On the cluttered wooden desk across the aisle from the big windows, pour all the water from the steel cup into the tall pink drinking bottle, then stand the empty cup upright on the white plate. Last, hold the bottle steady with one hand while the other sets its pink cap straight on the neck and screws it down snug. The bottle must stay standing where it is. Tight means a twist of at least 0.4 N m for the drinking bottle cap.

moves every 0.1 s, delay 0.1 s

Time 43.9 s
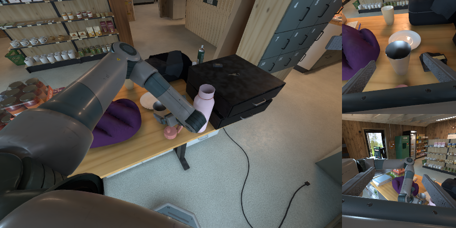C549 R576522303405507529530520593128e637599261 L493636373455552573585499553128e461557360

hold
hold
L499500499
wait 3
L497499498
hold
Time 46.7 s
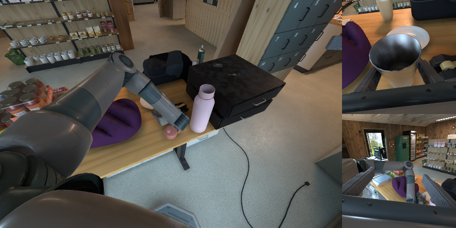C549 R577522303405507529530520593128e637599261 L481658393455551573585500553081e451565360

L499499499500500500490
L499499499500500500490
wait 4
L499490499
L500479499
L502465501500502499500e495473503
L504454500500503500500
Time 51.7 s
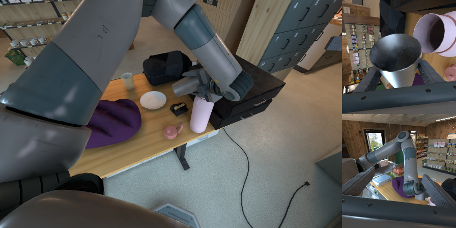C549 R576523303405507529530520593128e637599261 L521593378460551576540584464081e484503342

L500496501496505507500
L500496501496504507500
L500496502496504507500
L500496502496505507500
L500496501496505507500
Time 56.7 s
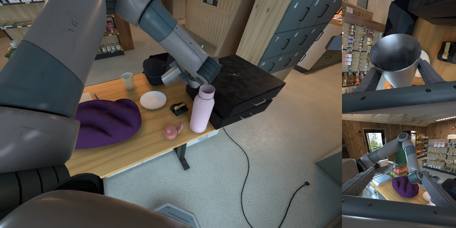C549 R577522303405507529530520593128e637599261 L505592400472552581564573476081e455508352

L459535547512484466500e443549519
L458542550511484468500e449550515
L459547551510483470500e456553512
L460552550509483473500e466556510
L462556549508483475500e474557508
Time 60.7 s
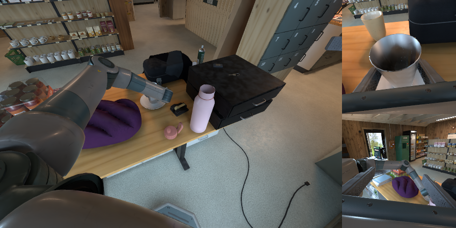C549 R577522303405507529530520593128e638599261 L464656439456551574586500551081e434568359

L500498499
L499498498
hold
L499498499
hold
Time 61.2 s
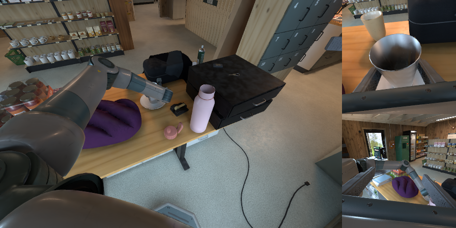C549 R577523303405507529530520593128e637599261 L464656439456551574586500551081e434568359

hold
hold
L500499499500500500529
hold
hold
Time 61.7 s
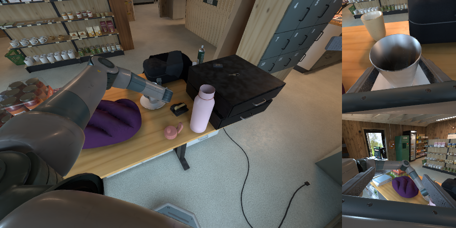C549 R577522303405507529530520593128e637599261 L464656439456551574586500551110e434568359

hold
L501496495
L506489487
L512477477
L519463468
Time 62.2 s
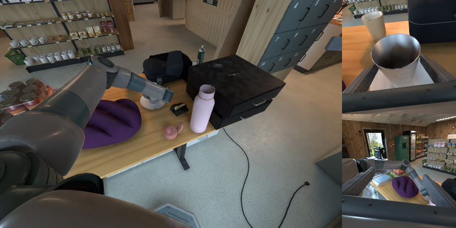C549 R577523303405507529530520593128e638599261 L466654436456551574586500551110e433566359

L522451461499499499500e498471503
L524443457498497498500e499465503
L525445452494494494500e501463503
L527459443489489488500
L529476434484485482500
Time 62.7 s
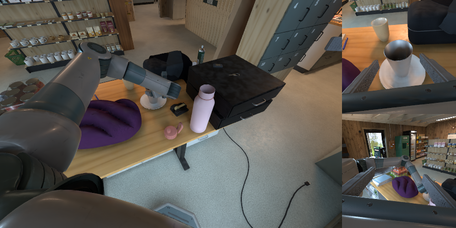C549 R577522303405507529530520593128e637598261 L474635421456556571584498554110e432555360

L529493428481482477500
L529504425479480475500
L527512423479480474500e487511497
L527515422478480473500e482516496
L527518422478481472500e479517495
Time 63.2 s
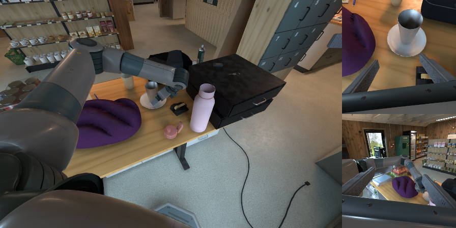C549 R577522303405507529530520593128e637599261 L487635390467586540565490576110e427554360

L527520425477482473500e475524493
L528521432477483474500e474527492
L526519441479485477500e478526492
L523517453482487481500e482522493
L517512466486490486500
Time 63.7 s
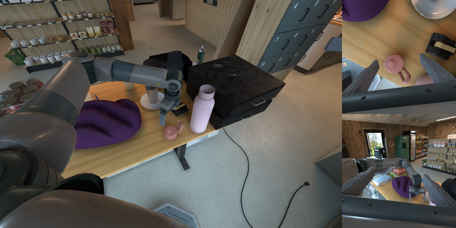C549 R577523303405507529530520593128e637599261 L496642366490599510545495589110e420561358

L511506480
hold
L502500496498499498500
hold
hold
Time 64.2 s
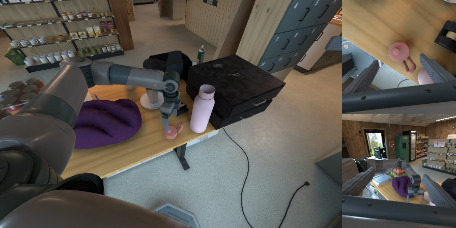C549 R577522303405507529530520593128e637599261 L500645359500600500539500592110e416565356

hold
hold
hold
hold
hold
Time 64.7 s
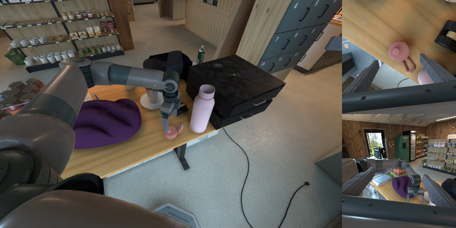C549 R577522303405507529530520593128e638599261 L500645359500600500539500592110e416565356

L498514500500500500491
L498530500
L498547500
L498553500
L499550499
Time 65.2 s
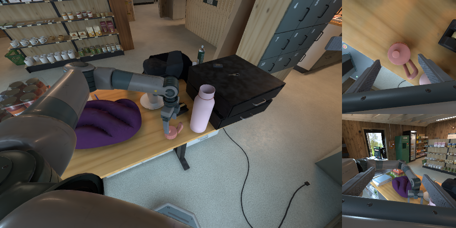C549 R577522303405507529530520593128e638599261 L500657359500600499539501592101e417572355

L499543499
L499535499e506517497
L499529499
L499519499
hold
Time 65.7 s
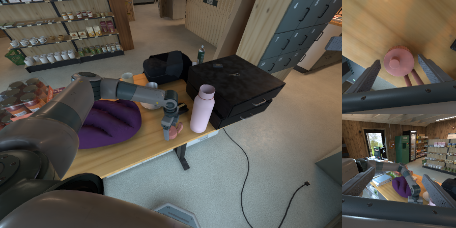C549 R577523303405507529530520593128e637599261 L499672359500600499539501592101e418580354

hold
hold
hold
hold
L500499499501500500460
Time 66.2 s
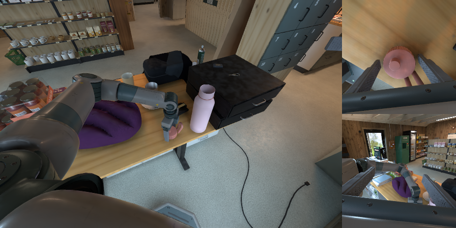C549 R577523303405507529530520593128e638599261 L499673359500600500539501592101e418580353

L500499499501500500460
L500500499500500500460
L499500499500500500490
L499500499500500500490
L499500500500500500490
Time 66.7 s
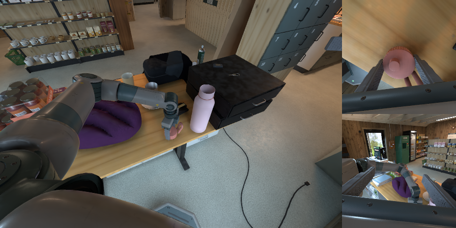C549 R577523303405507529530520593128e637599261 L500673359500600500539500592077e418580354

hold
hold
hold
hold
hold
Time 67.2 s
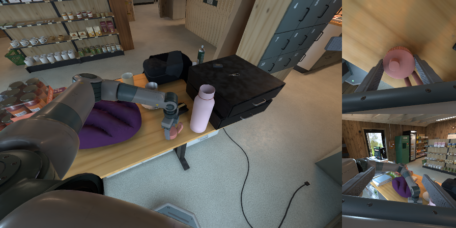C549 R577523303405507529530520593128e637599261 L500673359500600500539500592077e418580354

R492508503502502500500 L500488500
R486517508503504500500 L501475500
R482530515505507500500 L504457502499500499500
R483539521505510499500 L507444503498500498500
R485546527505513499500 L511433505497500497500e501466508
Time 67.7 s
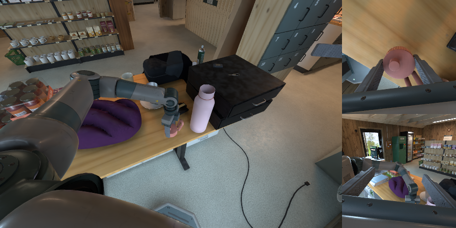C549 R572530308407506535536516592128e633607259 L501662360501600499539500592077e417575354

R488550530505516498500 L514428506496500497500e504462509
R490553532504517498500 L516424505496500497500
R491554533504518497500e467546478 L518424503496500497500
R492554533503518497500 L519423500496500497500
R492553533503518497500 L520424496497500497500
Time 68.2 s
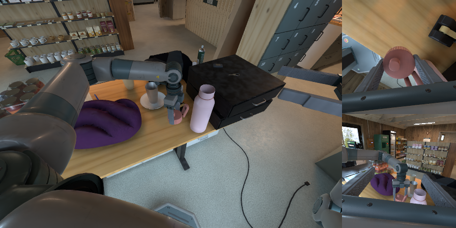C549 R568552321417505556556509582128e621626250 L507632362505600494538503592077e419560358

R492553533503518497500 L522424493498499498500
R492553533502518497500 L525426490
R492553532502517497500e454537478 L530428490
R491554531501517497500e450535479 L536433490501499501500
R490554531501517497500e446533480 L545440494502499502500
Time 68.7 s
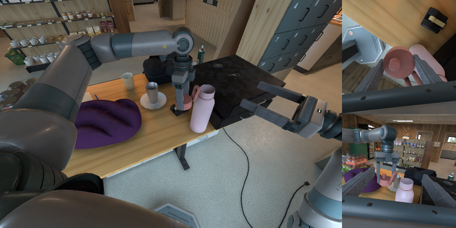C549 R565573335433506574575505566128e604641241 L518603360507600493538504593077e429546360

R488553530501517497500e444530480 L553448498503499503500
R486552529500516497500e442526481 L562460506504499504500
R484551528500515497500 L567471512504499504500
R482547525500513497500 L566482518504499503500
R481542521500511498500 L561490520504499502500
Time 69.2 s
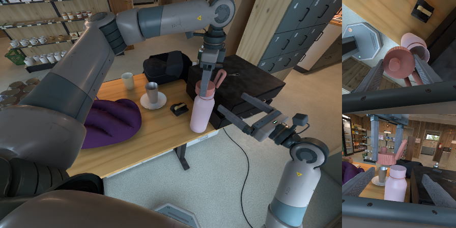C549 R561593346450507586586501550128e586651234 L539588361502600496536503593077e451535360

R481533516499508498500 L550495520
R483525511499506499500 L539499517503500501500
R488515506 L523500511
L511501506502500500500
R497502501
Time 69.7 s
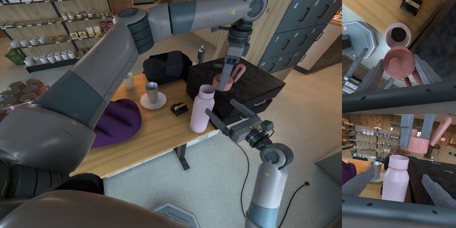C549 R554604352459509591591500542128e568655229 L557587368499600499536501593077e474532356

hold
hold
hold
hold
hold
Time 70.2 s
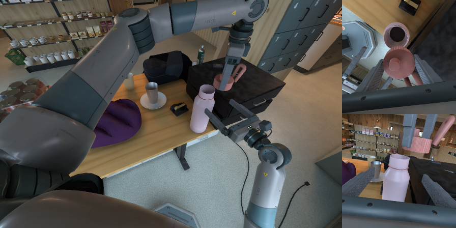C549 R554605353459509591591500542128e568655229 L557587368500600500536500593077e474532356

R499498498
hold
R499498498
hold
hold
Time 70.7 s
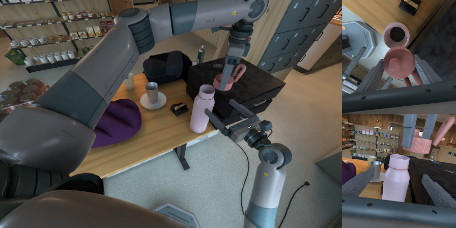C549 R554604352459509591591500542128e568655229 L557587368500600500536500593077e474532356

hold
hold
hold
hold
hold
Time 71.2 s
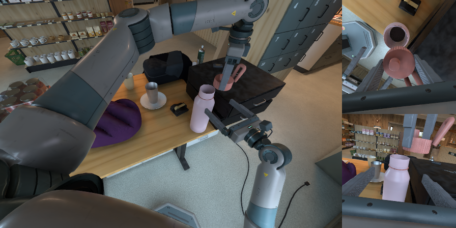C549 R554604352459509591591500542128e568655229 L557587368500600500536500593077e474532356

hold
R496511506
R492522514
R486534526
R481537535
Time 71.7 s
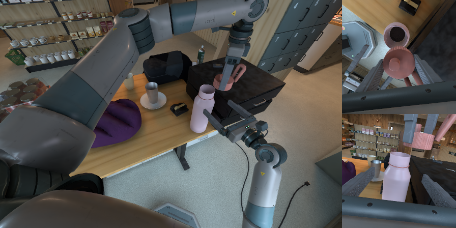C549 R553609355459509591591500542128e567655229 L557587368500600500536500593077e474532356

R478535542
R477529545
R479521541
R481513536
R485507530
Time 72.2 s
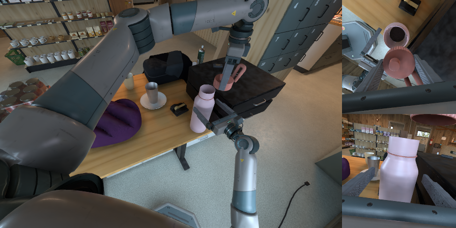C549 R545621372458509591591500542128e562654235 L557587368500600500536500593077e474532356

R487504525
R491502517
hold
hold
hold
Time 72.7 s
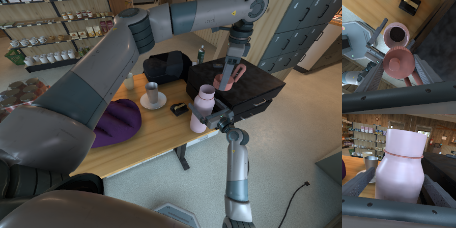C549 R541623380459509591591500542128e559652242 L557587368500600500536500593077e474532356

hold
hold
R500499499500500500460
R500499499500500500460
R500499499500500500460
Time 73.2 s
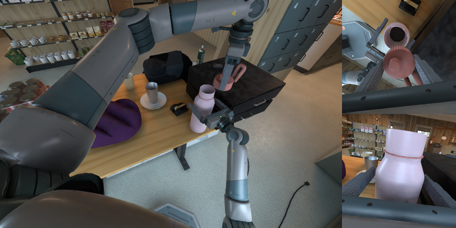C549 R541623380459509591591500542102e559652242 L557587368500600500536500593077e474532356

R500499499500500500460
R500499499500500500490
R500499499500500500490
R500499499500500500490
hold
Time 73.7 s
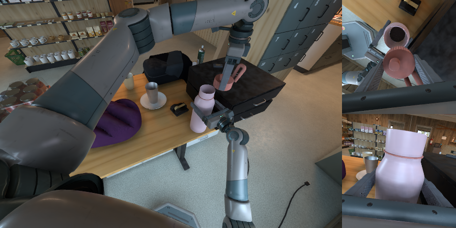C549 R541623380459509591591500542102e559652242 L557587368500600500536500593077e474532356

hold
hold
hold
hold
hold
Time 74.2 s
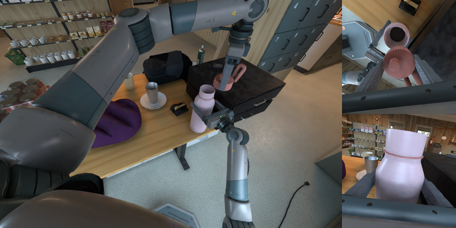C549 R541623380459509591591500542102e559652242 L557587368500600500536500593077e474532356

hold
hold
hold
hold
hold
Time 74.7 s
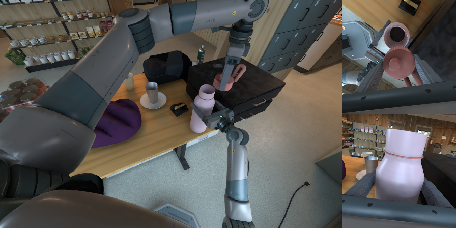C549 R541623380459509591591500542103e559652242 L557587368500600500536500593077e474532356

hold
L490500502502500504500
L480502505503500509500e501488497
L471505508505500513500e501481496
L469508508505500514500e501478495
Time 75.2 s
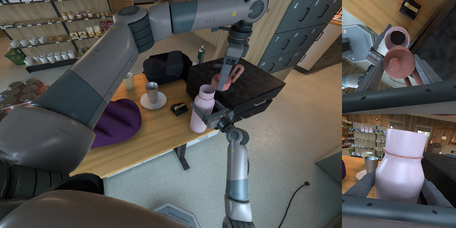C549 R541623380459509591591500542103e559652242 L553588370493600503536500593077e474529355

L475512507504500511500e502481495
L483515504503500508500
L490515502
L495512500
L496508500
